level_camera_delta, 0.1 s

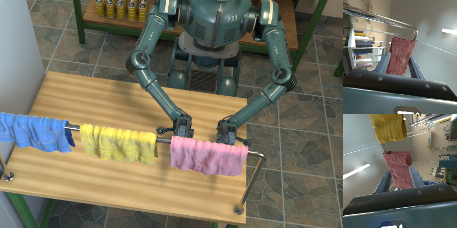R 115 1170 783, -10 -57 -82, -7 82 -57, 49. L 293 1178 767, -9 -56 -82, 7 -83 56, 49. Base. Camera 2210, 6 79 61, 100 -7 0

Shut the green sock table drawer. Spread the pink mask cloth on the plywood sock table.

R499487479502500500500 L499491478501500500500
